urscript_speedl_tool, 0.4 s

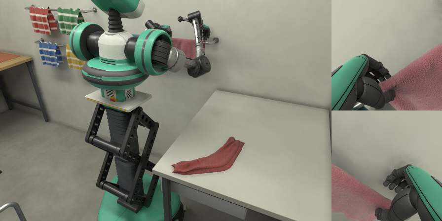R 207 421 1615, 10 98 18, 46 -21 86, 50, tips 15 14 125, 21 78 126, 4 78 125, -13 79 122, -28 81 109. L 3 427 1706, 22 87 44, -41 50 -77, 20, tips 15 -30 124, 21 -65 126, 4 -65 125, -13 -65 123, -28 -61 109. Base. Camera 976, -2 50 87, 100 4 0

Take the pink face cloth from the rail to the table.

speedl(in_tool([0.000, 0.005, 0.002, 0.00, 0.00, 0.00]), a=5) # right
rq_move(160) # right
set_thumb([0.000, 0.000, 0.000]) # right
set_index([0.000, 0.000, 0.000]) # right
set_middle([0.000, 0.000, 0.000]) # right
set_ring([0.000, 0.000, 0.000]) # right
set_little([0.000, 0.000, 0.000]) # right
speedl(in_tool([0.000, 0.000, 0.000, 0.00, 0.00, 0.00]), a=5) # left
rq_move(240) # left
set_thumb([0.000, 0.000, 0.000]) # left
set_index([0.000, 0.000, 0.000]) # left
set_middle([0.000, 0.000, 0.000]) # left
set_ring([0.000, 0.000, 0.000]) # left
set_little([0.000, 0.000, 0.000]) # left
set_base([0.000, 0.000, 0.000])
